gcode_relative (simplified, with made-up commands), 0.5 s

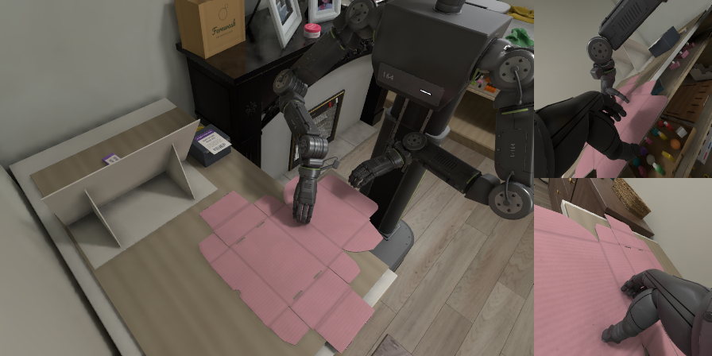R 458 -41 23, 1 0 -100, 82 57 1, 66, tips 12 0 105, 17 78 106, 3 78 105, -10 80 102, -23 80 90. L 262 8 50, 38 -18 -91, -82 39 -42, 48, tips 13 -9 104, 18 -70 105, 3 -70 105, -10 -70 102, -23 -72 92. Base. Camera 982 293 824, -49 -48 -73, -71 70 2

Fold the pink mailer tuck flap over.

T1 G91 G1 X0.0 Y0.0 Z0.0 A0.0 B0.0 C0.0 S47.0
T1 M100 (thumb) 0.4 1.6 -0.2
T1 M100 (index) -0.2 -1.9 -0.3
T1 M100 (middle) 0.4 -0.9 0.4
T2 G91 G1 X16.8 Y-0.6 Z-36.8 A0.0 B0.0 C0.0 S48.6
